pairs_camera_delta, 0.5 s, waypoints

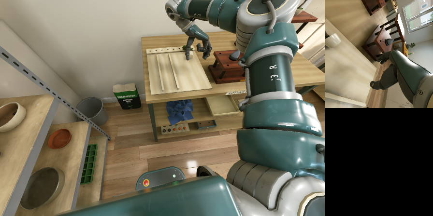R 170 -256 579, 6 80 60, 99 -11 5, 69, tips 15 5 124, 24 89 126, 7 89 126, -10 40 66, -22 39 60. Base. Camera 1302, 0 -52 -85

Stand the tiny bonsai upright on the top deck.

position x=+0 y=+1 z=+0 rotation rx=-0.1 ry=+0.0 rz=+0.0 thumb thumb_x=+0 thumb_y=+0 thumb_z=+0 index index_x=+0 index_y=+0 index_z=+0 middle middle_x=+0 middle_y=+0 middle_z=+0 ring ring_x=+0 ring_y=+0 ring_z=+0 little little_x=+0 little_y=+0 little_z=-1 | base forward=+29 left=-8 turn_left=+0.0
